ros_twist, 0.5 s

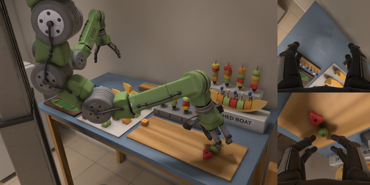R 518 -373 57, 38 -5 -92, 13 99 0, 40, tips 19 -28 147, 18 28 147, -18 28 147, -18 -28 146. L 363 478 175, 15 14 -98, 94 -31 10, 126, tips 18 74 147, 18 -74 147, -18 -74 147, -18 74 147. Base. Camera 37 -910 583, 31 85 -43, 92 -38 -8

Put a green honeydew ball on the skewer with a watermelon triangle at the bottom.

right_twist: {linear: {x: 0.003, y: -0.001, z: -0.036}, angular: {x: 0.00, y: 0.00, z: 0.00}}
right_gripper: {position: 0.032}
right_thumb: {thumb_x: 0.000, thumb_y: 0.011, thumb_z: 0.000}
right_index: {index_x: 0.000, index_y: -0.012, index_z: 0.000}
right_middle: {middle_x: 0.000, middle_y: -0.011, middle_z: 0.000}
right_ring: {ring_x: 0.000, ring_y: 0.009, ring_z: 0.000}
left_twist: {linear: {x: 0.000, y: 0.000, z: 0.000}, angular: {x: 0.00, y: 0.00, z: 0.00}}
left_gripper: {position: 0.126}
left_thumb: {thumb_x: 0.000, thumb_y: 0.000, thumb_z: 0.000}
left_index: {index_x: 0.000, index_y: 0.000, index_z: 0.000}
left_middle: {middle_x: 0.000, middle_y: 0.000, middle_z: 0.000}
left_ring: {ring_x: 0.000, ring_y: 0.000, ring_z: 0.000}
cmd_vel: {linear: {x: 0.000, y: 0.000}, angular: {z: 0.000}}
